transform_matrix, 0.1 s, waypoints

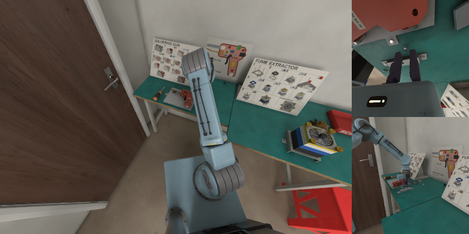R 612 -107 41, 2 3 -100, 83 -55 0, 17. Head -9 55. Camera 11 174 687, 57 -9 -82, -15 -99 0
matrix: 0.554 0.832 0.018 0.612 0.832 -0.555 0.026 -0.107 0.032 0.000 -0.999 0.041; gripper: 0.017
head: -0.149 0.960

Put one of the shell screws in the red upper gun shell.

matrix: 0.551 0.835 0.018 0.612 0.834 -0.551 0.027 -0.107 0.032 0.000 -0.999 0.038
head: -0.162 0.960
